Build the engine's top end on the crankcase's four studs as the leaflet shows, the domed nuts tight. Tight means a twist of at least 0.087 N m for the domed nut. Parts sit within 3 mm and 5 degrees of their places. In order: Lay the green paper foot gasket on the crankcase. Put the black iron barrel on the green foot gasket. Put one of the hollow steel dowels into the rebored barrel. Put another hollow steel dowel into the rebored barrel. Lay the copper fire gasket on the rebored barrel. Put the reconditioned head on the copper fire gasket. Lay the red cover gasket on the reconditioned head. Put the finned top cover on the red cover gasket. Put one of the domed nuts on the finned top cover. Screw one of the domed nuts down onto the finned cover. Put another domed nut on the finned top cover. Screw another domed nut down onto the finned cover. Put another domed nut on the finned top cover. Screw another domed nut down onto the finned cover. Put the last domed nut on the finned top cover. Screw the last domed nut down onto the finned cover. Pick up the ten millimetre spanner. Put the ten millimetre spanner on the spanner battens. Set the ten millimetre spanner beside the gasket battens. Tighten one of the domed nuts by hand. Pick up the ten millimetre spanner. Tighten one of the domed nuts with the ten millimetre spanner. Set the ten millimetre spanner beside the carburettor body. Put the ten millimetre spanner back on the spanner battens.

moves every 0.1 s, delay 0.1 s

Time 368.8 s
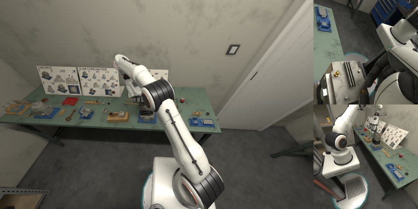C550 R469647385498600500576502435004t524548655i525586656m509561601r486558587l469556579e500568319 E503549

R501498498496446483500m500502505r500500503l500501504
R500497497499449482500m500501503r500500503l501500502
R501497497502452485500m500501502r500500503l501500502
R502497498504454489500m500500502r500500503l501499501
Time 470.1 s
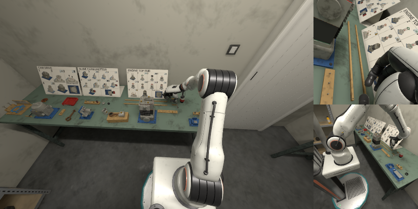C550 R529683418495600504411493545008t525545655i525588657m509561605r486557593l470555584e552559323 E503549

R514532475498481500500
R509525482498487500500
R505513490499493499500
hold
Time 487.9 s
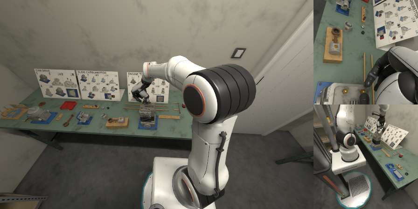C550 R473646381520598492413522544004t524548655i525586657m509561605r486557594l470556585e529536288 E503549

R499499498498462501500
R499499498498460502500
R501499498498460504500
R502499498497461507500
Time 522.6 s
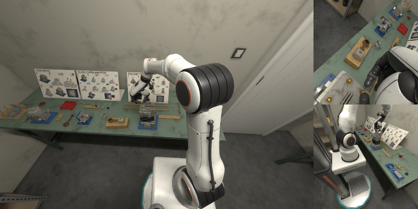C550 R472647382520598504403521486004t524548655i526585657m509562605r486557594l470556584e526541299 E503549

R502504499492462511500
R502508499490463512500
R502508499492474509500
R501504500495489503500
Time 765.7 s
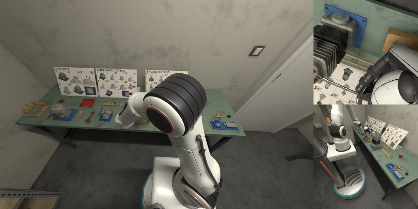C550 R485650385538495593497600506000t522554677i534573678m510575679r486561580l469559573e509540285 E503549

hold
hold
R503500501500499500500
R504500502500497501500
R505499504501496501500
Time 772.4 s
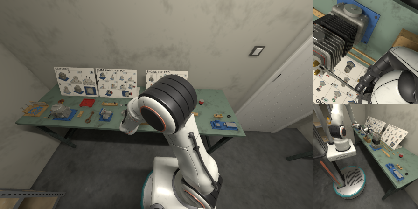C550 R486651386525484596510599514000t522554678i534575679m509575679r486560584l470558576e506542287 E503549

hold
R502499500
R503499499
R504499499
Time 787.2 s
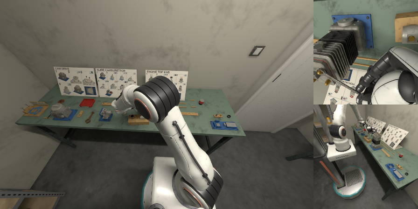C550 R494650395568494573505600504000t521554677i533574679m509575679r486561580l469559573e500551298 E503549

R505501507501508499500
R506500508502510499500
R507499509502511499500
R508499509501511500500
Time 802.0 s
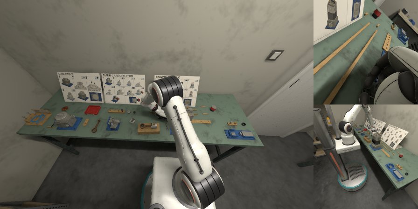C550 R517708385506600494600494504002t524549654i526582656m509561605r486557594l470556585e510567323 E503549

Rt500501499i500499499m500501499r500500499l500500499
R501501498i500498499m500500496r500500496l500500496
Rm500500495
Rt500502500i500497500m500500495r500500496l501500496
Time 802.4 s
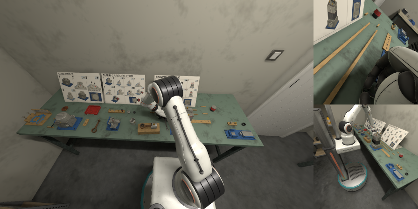C550 R517708385506600494600494504001t524549654i526581656m509562604r486557593l470556583e510567323 E503549

Rm500500495r500500496l501501496
hold
Rt500503499i500497499m500500496r500501496l500501497
hold
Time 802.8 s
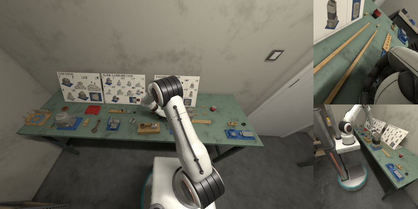C550 R517708385506600494600494504000t524549654i526580656m509562597r486557587l470557578e510567323 E503549

hold
R498499500500498500500m500501499r499502498l500501499
R495497502500496500500
R489497504500493500500
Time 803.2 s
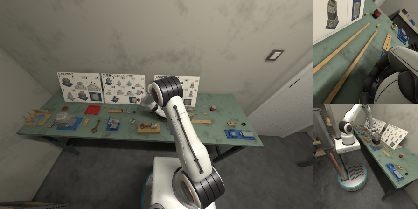C550 R517708385506600494600494505000t524550654i526580656m509562595r486558585l470557576e510567323 E503549

R483498506500489501500
R478499505500485500500
R475499504500481500500
R473499502500479501500
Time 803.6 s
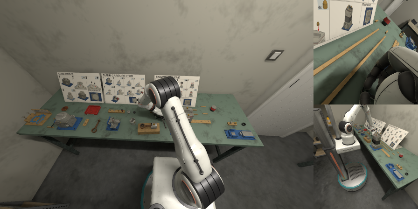C550 R510707388507600494598494521000t524550654i526580656m509563594r486559584l469558576e506566321 E503549

R473499500501478501500
R474499499501477500500
R476500499500478500500
R476500499500478501500
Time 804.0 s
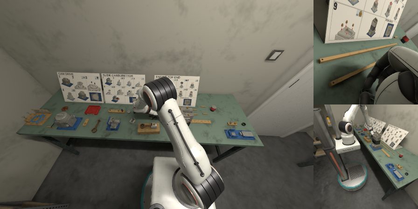C550 R498707389509600497585494552000t524550654i526580656m509563594r486559584l469558576e502564317 E503549

R475499498501477501500
R475500498501478501500
R474500499500478501500
R474499499500478501500
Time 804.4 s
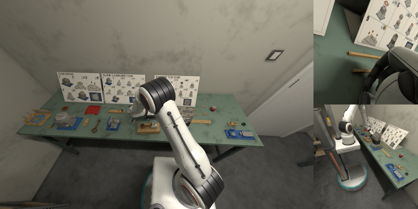C550 R487707389510600500563494577000t524550654i526580656m509563594r486559584l469558576e500561312 E503549

R474500499500478501500
R474500499500478501500
R476500499500478501500
R478500500501480501500
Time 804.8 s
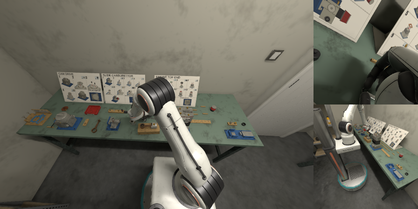C550 R475707389509600503534494594000t524550654i526580656m509563594r486559584l469558576e500559310 E503549

R480500501501482502500
R484500500500485502500
R489500500500488501500
R495500500
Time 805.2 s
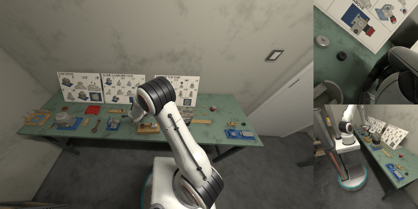C550 R466707389508600506506494600000t524550654i526580656m509563594r486559584l469558576e500558309 E503549

R499500500
hold
hold
Rt501502500
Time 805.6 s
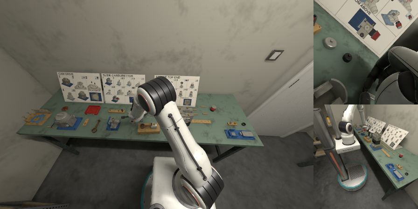C550 R464707389507600506501494600000t524550654i526580656m509563594r486559584l469558576e500558309 E503549

R502501500t500501500i500499500
Rt500499500i500501500
R502501500500500500500t500498500i500502500
Rt500497500i500503500
Rt500497500
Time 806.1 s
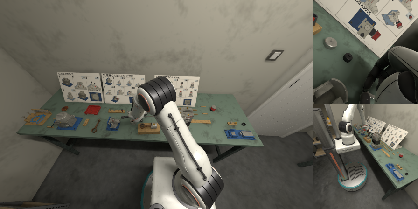C550 R464708389507600506500494600002t524549654i526581656m509563594r486559584l469558576e500558309 E503549

Rt500494500i499508500m500500502r500500502l500499501
Rt500496501i498509500m500500503r500498504l501498504
Rm500499508r500497505
R501497500t501500501i500502500m500499508r500498505l501498504
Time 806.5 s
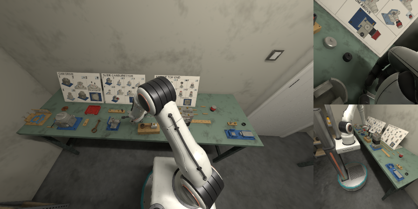C550 R464708389507600506501494600011t524544654i525590656m509563597r486558587l469557578e500558309 E503549

R501489500i500499500r500500503l501499504
R501480500500502500500m499500503r500500503l500500502
R502475500500510500500r500500503l500500503
R504476500500520500500m500500502r500500503
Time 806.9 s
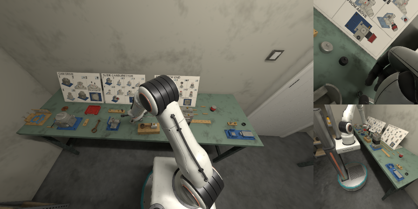C550 R464702389507600506504494600011t525544655i525590656m509561604r486556591l470555582e502556307 E503549

R506480501500532500500r500501502
R508484501500541499500
R508488500499545499500
R508490499499545499500
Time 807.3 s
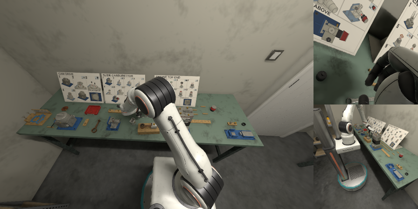C550 R467694390508600503552494585010t525544655i525590656m509561606r486557594l469555584e499556305 E503549

R508493499499545499500
R508495500499545499500
R509496500498545499500
R510498500498545499500
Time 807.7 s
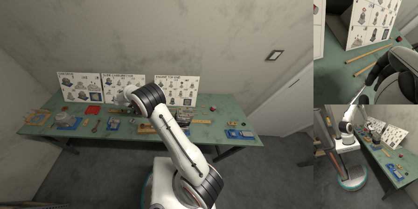C550 R470691390507600497594494534010t525544655i525590656m509561606r486557594l469555584e493567312 E503549

R510500500499545500500
R509502500499545500500
R510504500499545500500
R510506500499544500500
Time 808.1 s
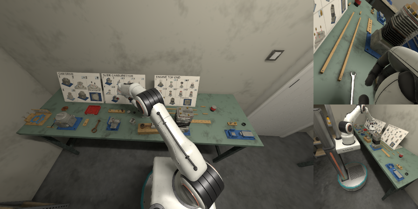C550 R474691390503600492595494468010t525544655i525590656m509561606r486557594l469555584e493582324 E503549

R511508500499545500500
R511509500500545501500
R510511499500544501500
R509512499499541501500
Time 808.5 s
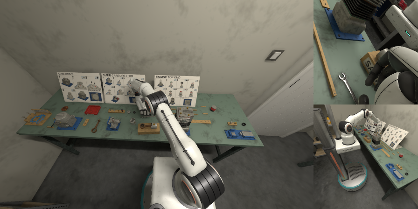C550 R477695390498600492554494416010t525544655i525590656m509561606r486557594l469555584e500595334 E503549

R508513499499532501500
R506513499500522501500
R503507498501512501500
R502502499
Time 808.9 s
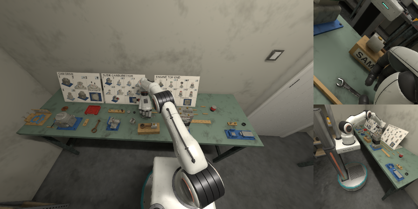C550 R479700390495600493514493401010t525544655i525590656m509561606r486557594l469555584e509598339 E503549

hold
R502499499500500501500
R501500499
R500505498
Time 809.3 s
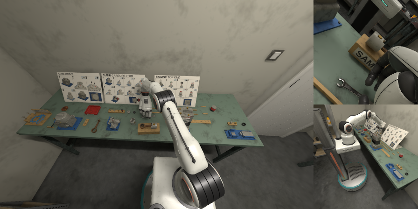C550 R479700390494600493513494401010t525544655i525590656m509561606r486557594l469555584e510597339 E503549

R500511497
R500513497
R500511498
R500509498
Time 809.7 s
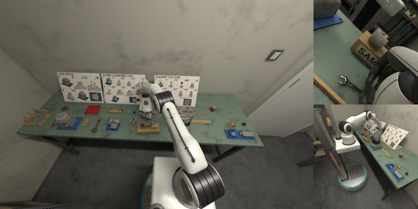C550 R479705389494600493513494401010t525544655i525590656m509561606r486557594l469555584e509599339 E503549

R501507499
R501504499
hold
Rt500499501
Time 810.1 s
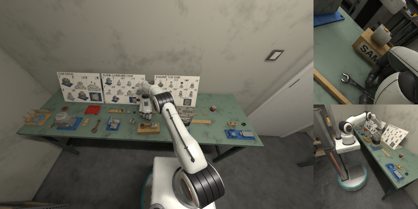C550 R479708389494600493513494401010t525545654i525590656m509561606r486557594l469555584e509601340 E503549

Rt500498501
Rt500501501i500497500
Rt500503501i501495500
hold
Rt500503500i501495500
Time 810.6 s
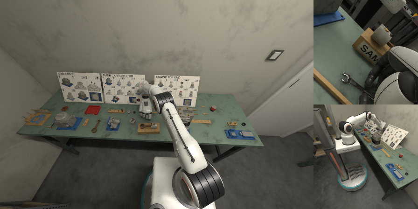C550 R479708390494600494513494401007t524546654i525587656m509561606r486557594l469555584e509601340 E503549

Rt500503500i500495500
hold
Rt500502501i500496501
Rt500503501i500496501
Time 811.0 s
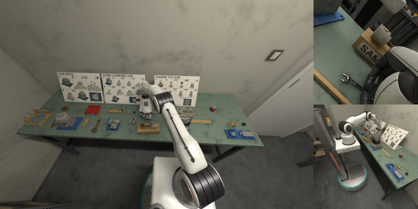C550 R479708389494600493513494401001t524549654i526582656m509561606r486557594l469555584e509601340 E503549

Ri500496500
Rt500504500i501495500
R501501499t500504500i501495500
Rt500504500i500499500
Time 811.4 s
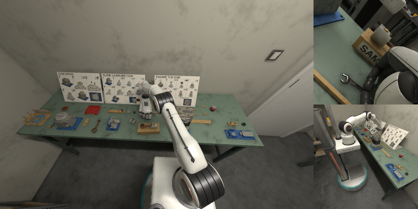C550 R479708389494600493513494401000t524552655i526578657m509561606r486557594l469555584e509601340 E503549

Rt500501499i500499499m500500499r500500499
Rt500502498i500498498m500500496r500500496l501501497
Rm500499495l501501496
Rm500500495r500500496
Rm500500495r500500496l500501497
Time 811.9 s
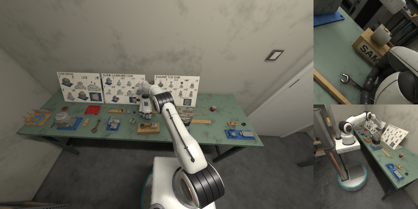C550 R479708389494600493513494401000t524553654i526578656m509561602r486557591l470556582e509601340 E503549

Rm500500495r500500496l500501497
hold
Rm500501497r500501497l500501497
hold
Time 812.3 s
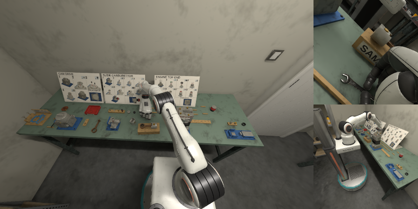C550 R479708389494600493513494401000t524552654i526578656m510561596r486557586l470557578e509601340 E503549

hold
R501497499m500501499r499502499
R501493499500499500500
R501492499500496499500
R500494499500493498500
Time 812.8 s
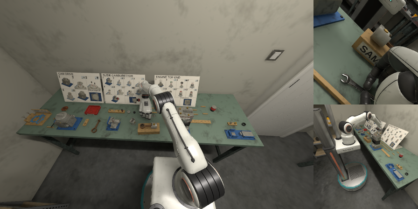C550 R479707389494600493514494401000t524553654i526578656m510563594r486559584l469558576e509600339 E503549

R500497499501489497500
R500498498501486497500
R500497498501486496500
R500498499501488496500
